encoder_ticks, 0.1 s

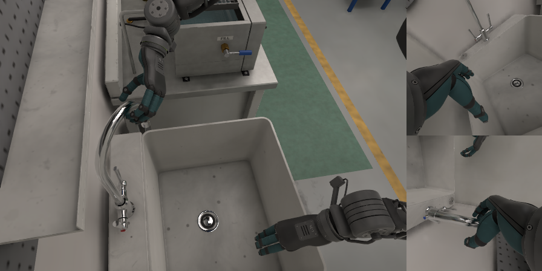R joints 99 9 -140 41 -153 -43 -160, 789 -40 1169, 76 31 -57, -38 92 -1, 60, tips 15 9 124, 21 84 125, 4 84 125, -13 84 121. L joints -7 15 0 124 10 -79 9, 463 270 984, 0 0 -100, -100 0 0, 96, tips 15 12 123, 21 -106 124, 4 -106 125, -13 -107 122. Torso joints 497. Camera 710 365 1667, -13 -52 -85, -98 17 4
3179,2152,458,2511,308,1564,230,60,15,9,124,21,84,125,4,84,125,-13,84,121,1966,2218,2043,3456,2167,1152,2148,96,15,12,123,21,-106,124,4,-106,125,-13,-107,122,497

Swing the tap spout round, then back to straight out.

3187,2148,455,2527,308,1581,237,60,15,10,124,21,84,126,4,85,125,-13,83,122,1966,2218,2043,3456,2168,1152,2148,96,15,12,123,21,-106,124,4,-106,125,-13,-107,122,497
